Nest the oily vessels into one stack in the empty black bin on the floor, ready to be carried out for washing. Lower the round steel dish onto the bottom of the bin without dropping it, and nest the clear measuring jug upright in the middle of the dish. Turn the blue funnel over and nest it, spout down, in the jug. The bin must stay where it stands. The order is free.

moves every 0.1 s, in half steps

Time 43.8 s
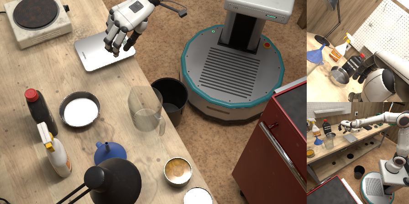C560 R470769457459588477434454440035t522536677i534592678m509593678r486557594l470555585e588683558

R448552411473516523500t500508498i499494499m500495498r500501499l500500499
R451560412470516527500t500501500i500499500m500498500r499500500l501500500
R460564417470514527500t500504499i500498499m500498499
R470566432474508523500t501515496i499494498m500495498r500500497l500500497
R477560451481504518500t500499500i500501500m500501500r500501500l500500501
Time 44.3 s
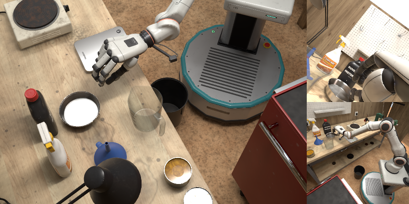C560 R458785435441572464440430461015t522550674i533586677m509587676r486557592l470556583e573700538

R481550469487502511500t499496501i501504501r500500501l500500501
R487532483r500500502
Rt500498501
hold
hold
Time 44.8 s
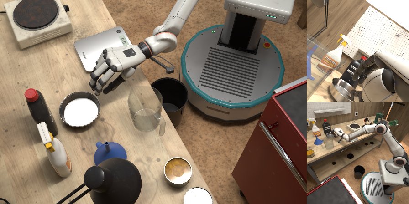C560 R455791432438568461442427464028t521542677i534591678m509591677r486557594l470555585e568708532

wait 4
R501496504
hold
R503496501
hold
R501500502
